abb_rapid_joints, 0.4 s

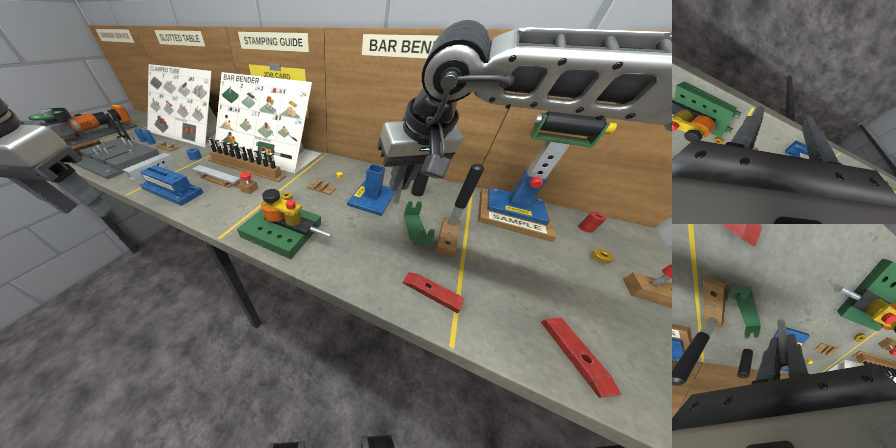R joints 110 41 -98 105 -90 81 -122, 492 -148 181, 33 3 -94, -10 99 0, 11. L joints 114 75 -96 104 -83 97 -161, 423 377 199, 16 -3 -99, 17 98 0, 55. Torso joints 392. Base. Head -3 42. Camera 123 -5 412, 74 -4 -67, -5 -100 0
T_ROB_R: MoveAbsJ [110.3,40.8,-98.2,104.6,-90.4,80.9,-121.9], vmax, fine, tool0;
T_ROB_R: g_MoveTo 11.1;
T_ROB_L: MoveAbsJ [114.1,74.6,-95.6,103.6,-82.9,96.7,-160.6], vmax, fine, tool0;
T_ROB_L: g_MoveTo 54.7;
Set_torso [391.9];
Set_base [0.0,0.0,0.0];
Set_head [-3.1,42.0];

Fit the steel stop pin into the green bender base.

T_ROB_R: MoveAbsJ [109.5,23.6,-97.8,95.2,-89.7,79.5,-117.1], vmax, fine, tool0;
T_ROB_R: g_MoveTo 0.0;
T_ROB_L: MoveAbsJ [114.0,74.6,-95.6,103.6,-82.9,96.6,-160.6], vmax, fine, tool0;
Set_base [-0.1,0.0,0.0];
